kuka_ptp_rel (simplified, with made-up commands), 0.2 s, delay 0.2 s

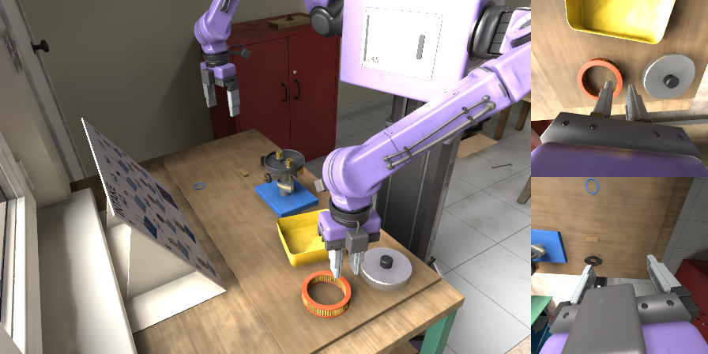R joints 161 10 -15 121 4 -45 0, 415 -354 193, 0 0 -100, 0 -100 0, 94. L joints 107 25 45 77 98 69 -104, 585 195 76, 0 0 -100, -84 54 0, 26. Torso joints 761. Base. Camera 1010 465 606, -56 -62 -55, -71 70 -6

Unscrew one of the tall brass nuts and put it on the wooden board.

R: PTP_REL {A1 -0.09, A2 0.00, A3 0.01, A4 0.06, A5 -0.06, A6 0.19, A7 -0.04}
L: PTP_REL {A1 1.89, A2 -2.83, A3 1.17, A4 3.39, A5 0.44, A6 0.33, A7 -4.88}
SET_torso({t1 0.9})
